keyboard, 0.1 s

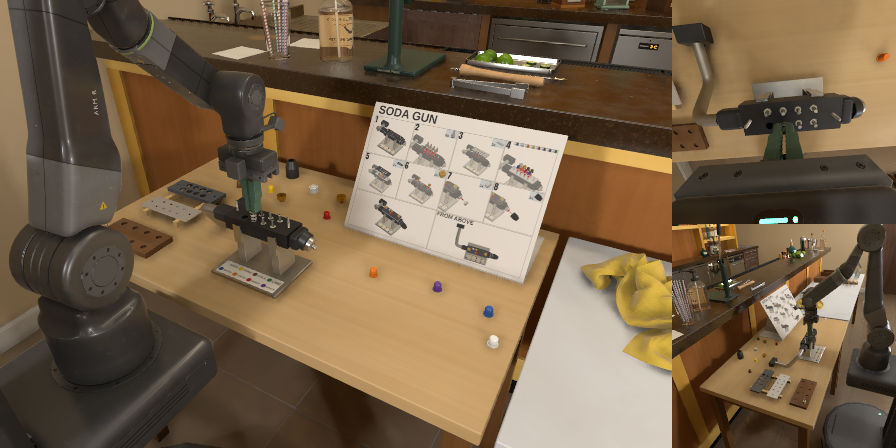R -174 488 842, 0 100 0, 85 0 -52, 4. Base. Camera 1416, -1 54 84, 100 2 0

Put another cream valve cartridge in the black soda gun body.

> f3 x4
